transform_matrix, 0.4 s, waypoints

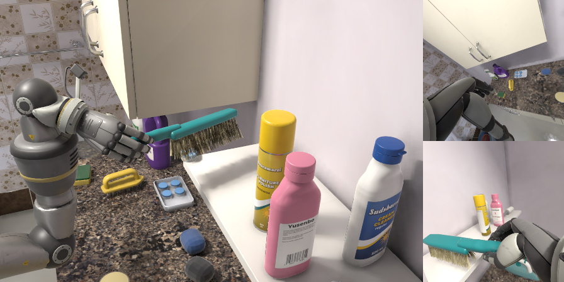R 451 -474 1469, 63 -49 -60, -50 -85 16, 16, tips 13 25 104, 19 54 106, 3 55 105, -11 47 102, -23 50 91. L 431 -21 1550, 0 0 -100, -100 0 0, 81, tips 13 10 103, 18 -89 104, 3 -89 105, -11 -90 102, -24 -88 86. Camera -138 -871 1877, 79 35 -50, 41 -91 1
right matrix: 0.587 -0.504 0.634 0.451 -0.202 -0.849 -0.488 -0.474 0.784 0.159 -0.600 1.469; gripper: 0.016; thumb: 0.013 0.025 0.104; index: 0.019 0.054 0.106; middle: 0.003 0.055 0.105; ring: -0.011 0.047 0.102; little: -0.023 0.050 0.091
left matrix: 0.001 -1.000 0.000 0.431 -1.000 -0.001 0.000 -0.021 0.000 0.000 -1.000 1.550; gripper: 0.081; thumb: 0.013 0.010 0.103; index: 0.018 -0.089 0.104; middle: 0.003 -0.089 0.105; ring: -0.011 -0.090 0.102; little: -0.024 -0.088 0.086

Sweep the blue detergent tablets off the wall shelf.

right matrix: 0.571 -0.588 0.573 0.456 -0.316 -0.802 -0.508 -0.452 0.757 0.109 -0.644 1.425; gripper: 0.001; thumb: 0.017 0.053 0.092; index: 0.017 0.038 0.100; middle: 0.003 0.047 0.102; ring: -0.010 0.047 0.101
left matrix: 0.001 -1.000 0.000 0.431 -1.000 -0.001 0.000 -0.020 0.000 0.000 -1.000 1.550
